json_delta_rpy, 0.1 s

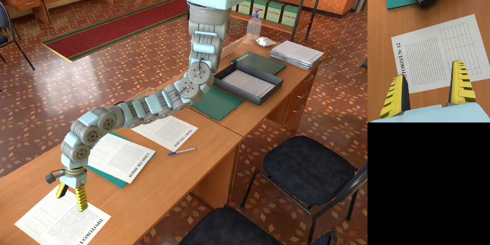R 821 -61 831, 40 9 -91, 21 -98 0, 88. Base. Camera 965 633 1712, -56 -51 -65, -67 75 -1

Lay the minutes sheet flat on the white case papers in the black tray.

{"arm": {"position": {"x": 8.3, "y": 2.2, "z": -7.0}}}
